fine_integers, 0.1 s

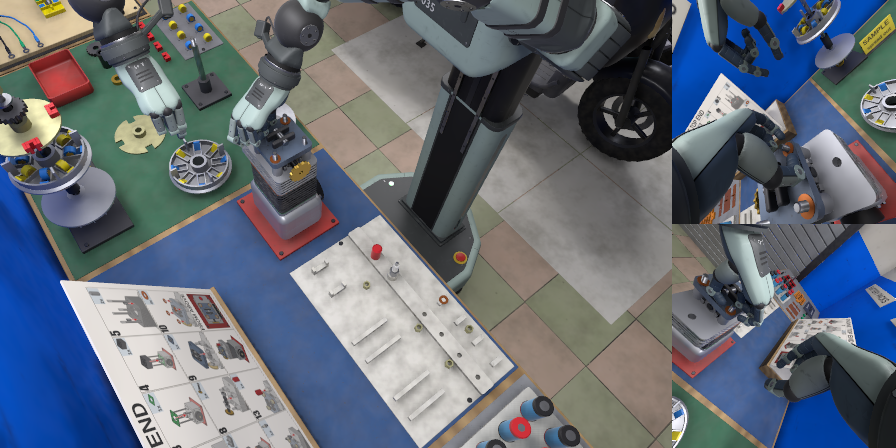R 615 -79 295, -1 0 -100, 0 100 0, 11, tips 13 23 105, 13 56 106, 5 37 63, -8 33 56. L 506 -28 242, 0 0 -100, -99 -17 0, 15, tips 14 -20 91, 14 -58 92, 5 -37 61, -8 -34 55. Base. Camera 723 452 880, -31 -37 -88, -80 59 4
61455,-7883,29475,51,-31361,45,1056,1275,2299,10453,1259,5572,10579,535,3659,6274,-844,3343,5589,50597,-2835,24220,24034,-20205,-25,1457,1435,-2023,9067,1428,-5787,9151,530,-3694,6126,-832,-3353,5452,0,0,0

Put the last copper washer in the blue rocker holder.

61448,-7885,29486,52,-31359,64,1041,1291,2270,10485,1240,5585,10581,530,3736,6221,-843,3343,5533,50553,-2861,25723,24033,-20208,-22,1534,1441,-2043,9113,1425,-5830,9148,531,-3698,6163,-834,-3353,5509,-4,-19,5
